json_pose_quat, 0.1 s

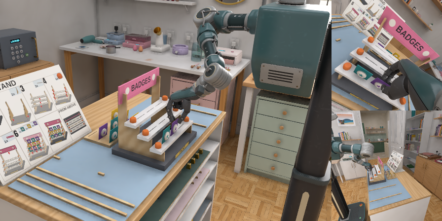R 368 -3 138, 13 2 -99, 99 2 13, 12, tips 14 34 124, 24 60 125, 6 60 126, -10 41 64, -22 40 58. Base. Camera -57 938 624, 41 -82 -40, -89 -46 4
{"arm": {"position": [0.368, -0.003, 0.138], "rotation": [0.042, 0.697, 0.714, 0.052], "gripper": 0.012, "thumb": [0.014, 0.034, 0.124], "index": [0.024, 0.060, 0.125], "middle": [0.006, 0.060, 0.126], "ring": [-0.010, 0.041, 0.064], "little": [-0.022, 0.040, 0.058]}, "base": [0.000, 0.000, 0.000]}

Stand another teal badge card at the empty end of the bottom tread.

{"arm": {"position": [0.373, -0.001, 0.161], "rotation": [0.036, 0.697, 0.714, 0.046], "gripper": 0.015, "thumb": [0.015, 0.032, 0.124], "index": [0.024, 0.062, 0.125], "middle": [0.006, 0.062, 0.126], "ring": [-0.010, 0.041, 0.065], "little": [-0.021, 0.039, 0.059]}}
